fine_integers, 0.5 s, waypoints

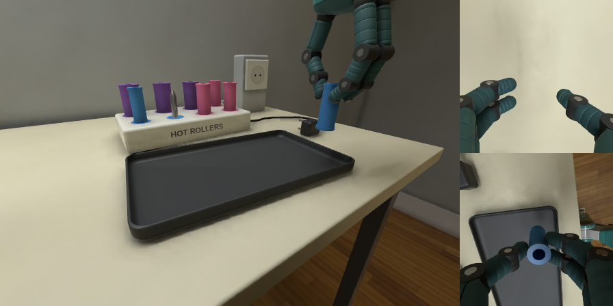R 331 -317 914, -1 0 -100, -98 18 1, 17, tips 0 -17 146, 12 17 146, -12 17 147. L 454 269 950, 0 -2 -100, 100 0 0, 46, tips 0 32 146, 12 -31 147, -12 -31 147. Base. Head -33 24. Camera 173 -50 942, 77 -50 -41, -55 -84 0
33094,-31702,91393,20052,-24030,-88,1701,0,-1694,14568,1152,1705,14647,-1151,1729,14697,45425,26863,95000,22164,22065,-210,4579,0,3208,14571,1151,-3057,14675,-1152,-3103,14670,0,0,0,-5767,4179

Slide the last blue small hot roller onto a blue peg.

38481,-28524,95786,20045,-24012,-116,164,0,-945,14268,1151,1154,14446,-1152,928,14497,45434,26861,94990,22164,22065,-213,4586,0,3205,14577,1151,-3093,14681,-1151,-3139,14676,-6,0,-1,-5765,4179
